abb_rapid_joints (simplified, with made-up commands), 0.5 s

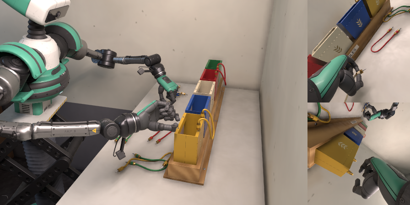R joints 62 83 -69 111 66 12 -73, 601 -295 212, 99 -10 -3, 10 99 4, 11, tips 18 29 106, 18 65 108, 6 43 74, -10 40 66, -22 39 59. L joints 51 49 -45 103 62 -65 3, 543 163 51, 0 -1 -100, -80 60 0, 0, tips 17 -36 105, 19 -56 107, 6 -45 63, -10 -42 56, -22 -42 51. Torso joints 248. Base. Camera 588 -1080 641, -8 90 -42, 100 8 -1
T_ROB_R: MoveAbsJ [61.6,83.2,-69.0,111.4,66.2,12.0,-72.9], v10, fine, tool0;
T_ROB_R: g_MoveTo 10.5;
T_ROB_R: Set_thumb [17.6,28.8,106.0];
T_ROB_R: Set_index [17.6,65.2,107.8];
T_ROB_R: Set_middle [6.5,43.5,74.3];
T_ROB_R: Set_ring [-9.9,40.2,65.9];
T_ROB_R: Set_little [-21.6,39.3,59.3];
T_ROB_L: MoveAbsJ [50.6,48.7,-45.2,103.2,61.6,-64.8,3.4], v10, fine, tool0;
T_ROB_L: g_MoveTo 0.0;
T_ROB_L: Set_thumb [17.1,-35.9,105.5];
T_ROB_L: Set_index [18.7,-56.4,107.3];
T_ROB_L: Set_middle [6.2,-45.2,62.8];
T_ROB_L: Set_ring [-10.0,-42.3,56.2];
T_ROB_L: Set_little [-22.0,-42.0,51.1];
Set_torso [248.0];
Set_base [0.0,0.0,0.0];

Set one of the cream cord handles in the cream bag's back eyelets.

T_ROB_R: Set_thumb [17.7,28.2,106.7];
T_ROB_R: Set_index [17.7,64.7,107.7];
T_ROB_R: Set_middle [6.5,43.6,73.9];
T_ROB_R: Set_little [-21.4,39.3,58.8];
T_ROB_L: MoveAbsJ [54.5,51.3,-41.5,108.8,65.7,-65.5,-5.3], v150, fine, tool0;
T_ROB_L: Set_thumb [19.2,-47.8,99.3];
T_ROB_L: Set_index [21.1,-45.1,100.6];
T_ROB_L: Set_middle [6.2,-44.5,63.6];
T_ROB_L: Set_ring [-10.2,-42.4,56.1];
T_ROB_L: Set_little [-21.3,-41.2,51.7];
Set_base [0.0,-0.1,0.0];
